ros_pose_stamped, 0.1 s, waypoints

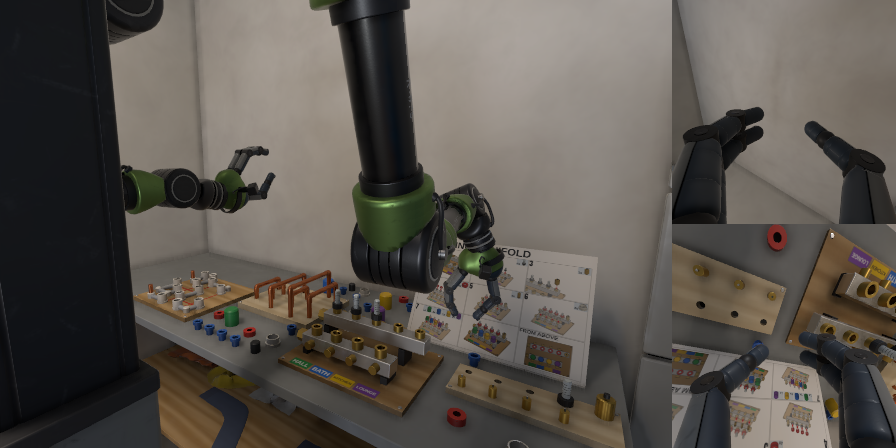R 569 -213 167, -5 19 -98, -41 89 19, 32, tips 0 -25 146, 12 24 147, -12 24 147. L 394 221 479, 88 0 47, 47 0 -88, 44, tips 0 31 145, 12 -30 147, -12 -30 147. Base. Camera -195 -395 481, 81 56 -17, 57 -82 0
right_pose: {position: {x: 0.5688, y: -0.2130, z: 0.1673}, orientation: {x: 0.214, y: -0.972, z: -0.098, w: 0.005}}
right_gripper: {position: 0.0325}
right_thumb: {thumb_x: 0.0000, thumb_y: -0.0253, thumb_z: 0.1457}
right_index: {index_x: 0.0115, index_y: 0.0242, index_z: 0.1466}
right_middle: {middle_x: -0.0115, middle_y: 0.0244, middle_z: 0.1467}
left_pose: {position: {x: 0.3942, y: 0.2212, z: 0.4793}, orientation: {x: -0.365, y: 0.366, z: -0.606, w: 0.605}}
left_gripper: {position: 0.0444}
left_thumb: {thumb_x: 0.0000, thumb_y: 0.0315, thumb_z: 0.1454}
left_index: {index_x: 0.0115, index_y: -0.0300, index_z: 0.1467}
left_middle: {middle_x: -0.0115, middle_y: -0.0300, middle_z: 0.1467}
base: {forward: 0.0000, left: 0.0000, turn_left: 0.000}

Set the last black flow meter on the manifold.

right_pose: {position: {x: 0.5760, y: -0.3070, z: 0.1396}, orientation: {x: 0.331, y: -0.942, z: -0.062, w: 0.008}}
right_gripper: {position: 0.0332}
right_thumb: {thumb_x: 0.0000, thumb_y: -0.0255, thumb_z: 0.1457}
right_index: {index_x: 0.0115, index_y: 0.0248, index_z: 0.1469}
right_middle: {middle_x: -0.0115, middle_y: 0.0249, middle_z: 0.1471}
left_pose: {position: {x: 0.3937, y: 0.2217, z: 0.4794}, orientation: {x: -0.364, y: 0.365, z: -0.606, w: 0.606}}
left_gripper: {position: 0.0445}
left_thumb: {thumb_x: 0.0000, thumb_y: 0.0317, thumb_z: 0.1454}
left_index: {index_x: 0.0115, index_y: -0.0303, index_z: 0.1468}
left_middle: {middle_x: -0.0115, middle_y: -0.0303, middle_z: 0.1468}
base: {forward: -0.0003, left: -0.0003, turn_left: 0.000}
